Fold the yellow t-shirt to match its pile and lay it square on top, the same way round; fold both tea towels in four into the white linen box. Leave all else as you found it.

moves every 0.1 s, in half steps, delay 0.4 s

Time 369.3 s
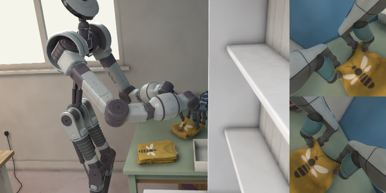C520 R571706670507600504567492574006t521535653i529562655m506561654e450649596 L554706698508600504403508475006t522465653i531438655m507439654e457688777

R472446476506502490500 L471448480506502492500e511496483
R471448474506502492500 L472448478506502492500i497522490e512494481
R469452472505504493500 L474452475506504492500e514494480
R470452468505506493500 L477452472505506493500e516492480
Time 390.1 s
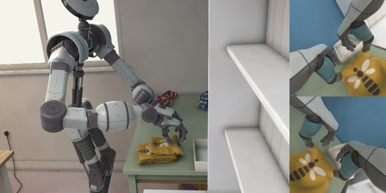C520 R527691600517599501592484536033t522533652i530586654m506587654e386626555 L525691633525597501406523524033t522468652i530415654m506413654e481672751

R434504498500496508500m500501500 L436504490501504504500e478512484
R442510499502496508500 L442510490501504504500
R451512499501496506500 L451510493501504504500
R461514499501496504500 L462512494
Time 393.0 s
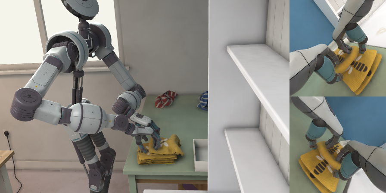C520 R494705601522597500592479534037t521529654i530587655m506587655e362611550 L494705629530595499413528540037t521471653i530414655m506413655e471680754

R502504500 L502504500
hold
R500502500 L500504500
R500502500 L500504500
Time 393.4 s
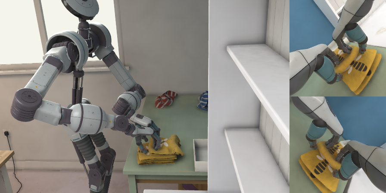C520 R494705601522597500592479534037t521529654i530587655m506587655e362612551 L495706629530595499413528540037t521471653i530414655m506413655e471680754

R500504500
L502502500
hold
hold
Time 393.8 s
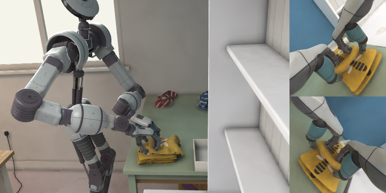C520 R494706601522597500592479534037t521529654i530587655m506587655e362612551 L495706629530595499413528540037t521471653i530414655m506413655e471680754

hold
Rt500505500i500495500m500496500 Lt500496500i500503500m500505500
Rt500506500i500494500m500495500 Lt500494500i500505500m500506500
Rt500506500i500494500m500495500 Li500505500m500506500
Rt500505500i500494500m500495500 Lt500495500i500505500m500506500
Rt500505500i500494500m500495500 Lt500496500i500505500m500506500
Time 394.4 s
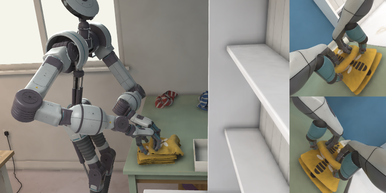C520 R494706601522597500592479534037t521530654i530587655m506587655e362612551 L495706629530595499413528540037t521471653i530414655m506413655e471680754

Rt500505500i500493500m500495500 Lt500496500i500505500m500506499
Rt500505500i500493500m500494500 Lt500495500i500505500m500506499
R502502500t500505500i500493500m500494500 L500502500t500495500i500505500m500506500
R502504500t500505499i500492499m500494499 L500504500t500495500i500505500m500505500
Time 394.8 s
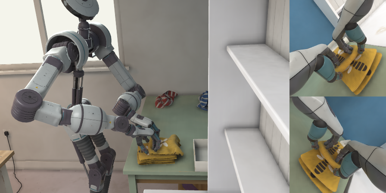C520 R494706601522597500592479534022t522537654i530579655m506580655e362612551 L495706629530595499413528540023t522464653i530420655m506421655e471680754

Rt499506500i500491499m500494500 L502504502t499495500i500506500m500505500
R500504500i500491499m500494500 L502504502t499495500i500506500m500506500
Rt499506500i500496499m500494500 L502504500t500494500i500507500m500506500
Rt500503499m500493499 L500506500t500493499i500508499m500507499
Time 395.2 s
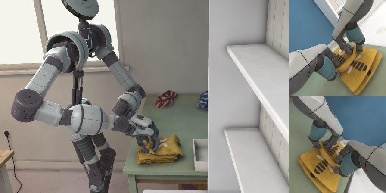C520 R494706601522597500592479534010t522542654i530572656m506574655e362613551 L495707629530595499413528540011t522459654i530426655m506428655e471680754

Rm500492499 Lt500496499i500509499m500507499
Rt500510497i499492498m500496498 Lt500490497i500508497m500504498
Rt501523493i499484495m501494496 Lt501477493i499515494m501508496
Rt503533488i499478491m501491494 Lt503466487i499521491m501511494
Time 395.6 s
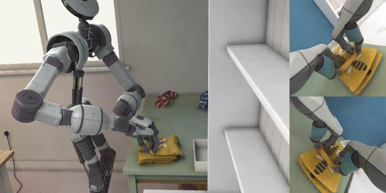C520 R494707601523597500592479534005t522543655i530569656m506569656e362613551 L495707629530595499413528540004t522456655i530431656m506433656e470680754

Rt503535486i499476489m501489494 Lt503464485i498524490m501513493
Rm501488494
Li493521490
R500504498 Lt502464485i494521490
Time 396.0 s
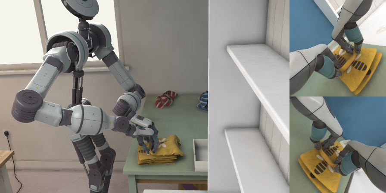C520 R494707601523597500592479534002t522545654i530567656m506568655e362613551 L495708629531595499413528540002t522456654i530433656m506435656e470681754

hold
hold
Lt503465485i497522490
R500502498 Li498523490
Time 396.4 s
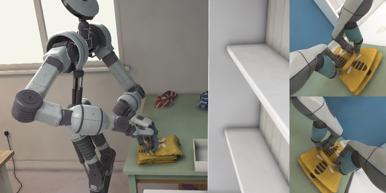C520 R494707601523597500592479534000t521547654i528567656m506568655e362613551 L495707629531595499413529540000t524455654i535435655m505437654e470681754

hold
R500504498
hold
hold
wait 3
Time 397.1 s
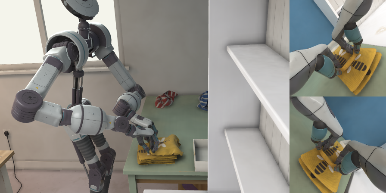C520 R494707601523597500592479534000t521547654i528567656m506568655e362613551 L495707629531595499413529540000t522454654i531434656m505437654e470681754

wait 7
R497498497498500502500 L498496500
R495492495497498507500 L494488499502498500500
R490488492498498509500 L487484499502496500500
R486486491498498511500 L481484496502496500500
R482488492498496511500 L474488496502496500500
R476494493500494510500 L472494494500494500500
R474498492500494510500 L470498494500494500500
R476498493500496510500 L470498494500496500500e485504481
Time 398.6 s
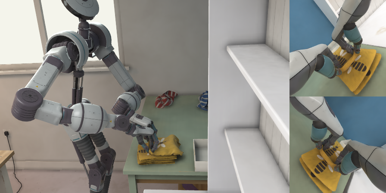C520 R493705600519598499592483535000t522547654i528567656m506568655e363609550 L493705629531595500412528538000t522454654i531434656m505437654e469681752

R476500493500496510500 L470500494502496500500e488502482
R476504493500496508500 L470504494500496500500e486504483
R476508493499496506500 L472508494500496500500
R480508494499496506500 L477508497500496500500
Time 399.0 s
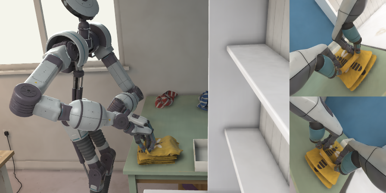C520 R488703599512599500592489538000t522547654i528567656m506568655e363603549 L487703627531595501411529535000t522454654i531434656m505437654e466682748

R484506493 L483508498
R488506494499498504500 L485508499
R491506498
L498502500
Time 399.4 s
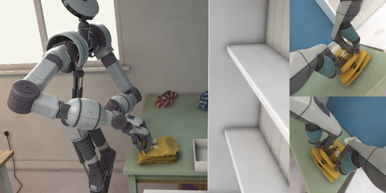C520 R483704598507600500591494541000t522547654i528567656m506567655e362600548 L481704626531595502410529533000t522454654i531434656m505437655e463684745

R498502498500500500500
hold
hold
R498500498 L498496500t503466486m502510495
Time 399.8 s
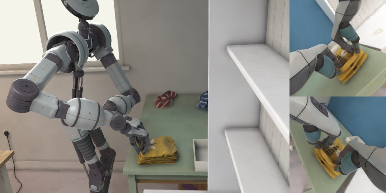C520 R481705598505600500591496542000t522547654i528567656m506567655e362600548 L479705626531595502410529532000t522454654i531434656m505437655e461684745

R496498501t502522491i501486494m500496496 L496494499500498502500t502477491i499513494m501502497
R496496499t501500497i502505498m500508498 L496494499t500499497i499495499m500488500
R496496499t500485499i501516499m500517499 L496496499t499515499i499484500m500479501
R496496499t499482500i500516499m501516500 L496496501t499518500i499482500m500485499
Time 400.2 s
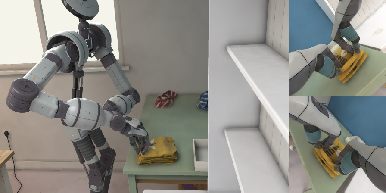C520 R481705598505600500591495542000t522547654i528567656m506567655e362599548 L479705626531595502410529532000t522454654i531434656m505437655e461684745

Rt499482501i500515500m500512501 L496496501t499517501i500484499m500487500
R496498501t500493500i500506500m500504500 L498496500t500506500i500494499m500495500
R496498501t500499500i500501500m500500501 L498496498
R496496499 L498498498i500501500
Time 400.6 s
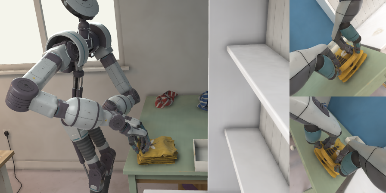C520 R480704597505600500591496542018t522540652i530577654m506579654e361598548 L478704626530595502409528531017t522460653i530424655m506421655e460684744

Rm500499500 L496498499
R498498500
Rt500501500
hold
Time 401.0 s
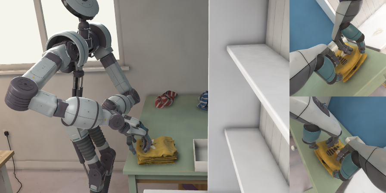C520 R479704598505600500591496542036t521529653i530586654m506586655e361597548 L477703626530595502409528531036t521470653i530414654m506414655e460684743

hold
R500480500t500496500i500504500m500505500 L500480502t500504500i500496500m500496500
R502460500502500500500t500494500i500505500m500506500 L502458502t500505500i500495500m500495500e514490491
R508440498 L507440503500500498500e522484487
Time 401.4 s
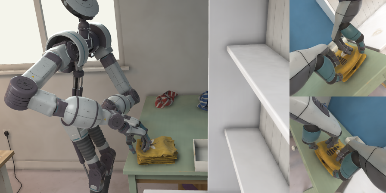C520 R479703597505600500591496542035t521530653i530586654m506585654e361596548 L477703626530595502409528531036t521470653i530414654m506414655e460684743

R512436497500502500500 L512436506e522484487
R526436498500506500500 L525438511498498502500i500499500e521486493
R541444501502510500500 L543444517498496502500e525486503
R554456502500512500500 L556456522498496502500e527488512
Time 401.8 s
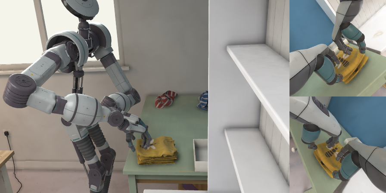C520 R479696597505600501591495542044t521525653i530590654m506591654e360592547 L478696626531595502409529531045t521474653i530410654m506409655e462683742

R561466505500512500500 L563466525498496502500e529488518
R561476505500508500500 L561476523498496502500e527490521
R554484504500506500500 L556482520498496502500e523490519
R542492505500506500500 L545490519e519492518
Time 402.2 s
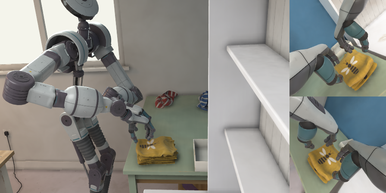C520 R487684597505600501593495536046t521525653i530591654m506591654e361592547 L485684629530596501408528529046t521475653i530409654m506409655e467680742

R533492503 L534494513
R519498502 L518498508
hold
hold
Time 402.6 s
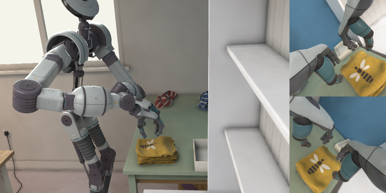C520 R498680598505600501595495531046t521525653i530591654m506591654e368602548 L497680634528596501407526526046t521475653i530409654m506409655e472678746

L500500498500498500500
hold
L500500500
Le477514499
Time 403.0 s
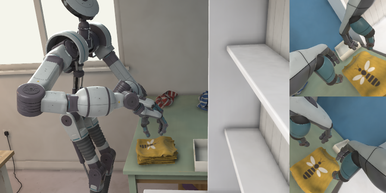C520 R501680599505600501595495530046t521525653i530591654m506591654e369605548 L500680635528596501407527526046t521475653i530409654m506409655e473677748

Le454528494
Le441534491
Le438534489
Le436530488
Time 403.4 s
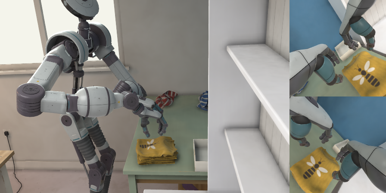C520 R501680599505600501595495530046t521525653i530591654m506591654e369605548 L500680634528596501407526526046t521475653i530409654m506409655e472678747

Le442526490
L502500500
hold
hold
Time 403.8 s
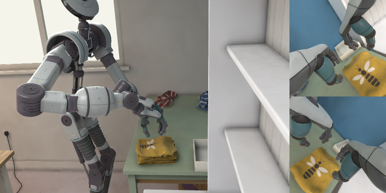C520 R500680599505600501595495530046t521525653i530591654m506591654e369605548 L499680634527596501407526526046t521475653i530409654m506409655e459685744

hold
hold
R509494512500500498500 L519496518498498500500
R521490528 L541492538498496498500
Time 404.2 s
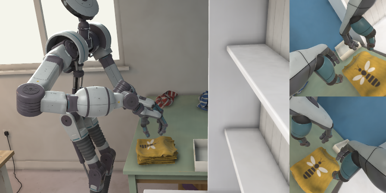C520 R501680599505600501595495530046t521525653i530591654m506591654e369605548 L500680634528596501407526526046t521475653i530409654m506409655e455687744

R531488544501500496500 L559490554498492498500
R536488551503498495500 L569490562498490500500
R539486553503498495500 L573490568496490501500e524496550
R539486553501498494500 L573490570496492501500e526494553
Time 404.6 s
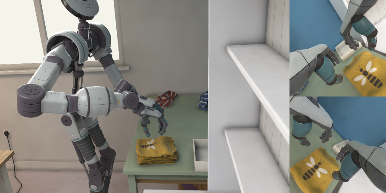C520 R502679601506600501595494530046t521525653i530591654m506591654e371607548 L503679638528596501407527524046t521475653i530409654m506409655e456687747

R539486557501498494500 L574492572498490498500e523494554
R540488561503498495500 L572492574498490498500e518494553
R541488563503498495500 L570494574498490498500e516492554
R539492563503498493500 L570496574498490500500e514492554
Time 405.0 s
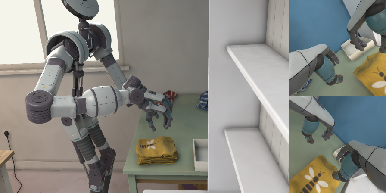C520 R510676612510599502594490531046t521525653i530591654m506591654e379617551 L518677652527596500405527517046t521475653i530409654m506409655e461686757

R539490563501498494500 L568498575498490498500e512492553
R539492563501498494500 L567498577496490499500e510492555
R541496565503496493500 L565500580496490499500e508494556
R544494566503496493500e556540530 L565498580498490498500e508490554
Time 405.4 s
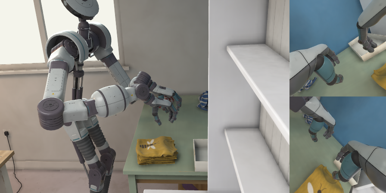C520 R519674625513599504593486533046t521525653i530591654m506591654e389628555 L534675667528596501404527510046t521475653i530409654m506409655e464685768

R542498568503498495500e557538534 L563500580498490500500e508490552
R540496569503498493500 L561500580498488500500e506488552
R539500571503498493500 L560504583498488500500e505490548
R541500571501496494500 L558504583498486500500e504490544
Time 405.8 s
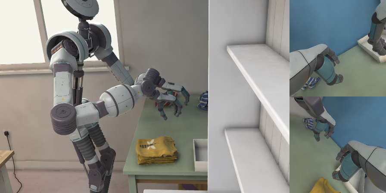C520 R528673639517598506592482535046t521525653i530591654m506591654e401637562 L548675684528596500404528502046t521475653i530409654m506409655e466683779

R541502573501496496500 L556508584498486502500e503490540
R543500572503496493500 L558510585500484502500e503488538
R541504575503496493500 L556518586500484502500e501488539
R541506573503496493500 L553520582500486502500
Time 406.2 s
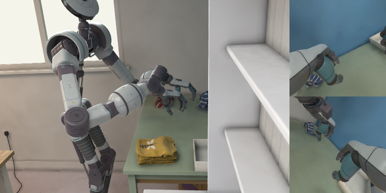C520 R537673654520598508591478536046t521525653i530591654m506591654e413646570 L560676701527596501404527493046t521475653i530409654m506409655e468681789

R540504575503496495500 L551522583500486502500
R540506575503496495500 L552522585500486502500
R540506577501496494500 L550526585500486500500e498490535
R540508577501496494500 L550528585498486500500e500488535
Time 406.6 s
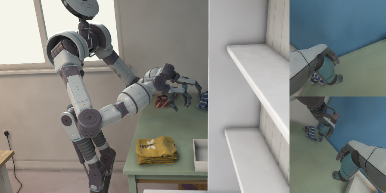C520 R546673669524597510589474538046t521525653i530591654m506591654e425653581 L572679719524597504405525483046t521475653i530409654m506409655e468678797

R540508577503496493500 L548530586498486502500e499490531
R540510577503496493500 L546530584500486502500e499490525
R536510570 L540530577500486500500e497492523
R530508561501498496500 L534526568500488500500
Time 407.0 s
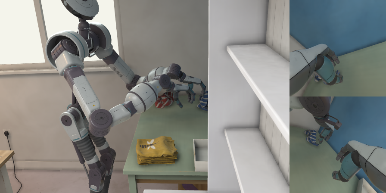C520 R555675685526596512587471541046t521525653i530591654m506591654e435658593 L583684737522597506406523473046t521475653i530409654m506409655e468676804

R524508550503498495500 L527522555500492500500
R519506539 L519516541500494500500
R511502522 L509508523500496500500
R503500505500500498500 L504502507
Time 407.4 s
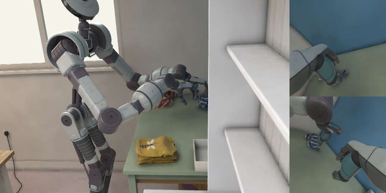C520 R563677700529595514585468542046t521525653i530591654m506591654e444661605 L592690753520598507409521464046t521475653i530409654m506409655e468674809

hold
R500500498
hold
hold
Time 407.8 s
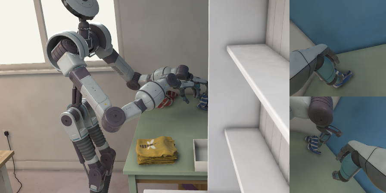C520 R565678706530594515584466543046t521525653i530591654m506591654e446663609 L595693759519598507410521461046t521475653i530409654m506409655e468674810

Lt500501501i499498501m500501499
Lt500509502i498489502m500512493
Lt500522502i496480502m501531472
Lt501528500i494470498m502531455
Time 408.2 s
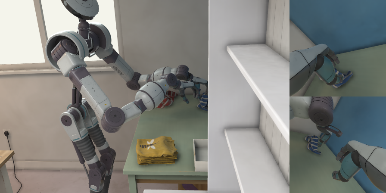C520 R565678705531594515584466543046t521525653i530591654m506591654e446663609 L595692759519598508410521461046t521475653i530409654m506409655e468674810

Lt501528497i494473496m505521452
Lt500518496m502505471
Lm500502487
Lt500504499m500501494
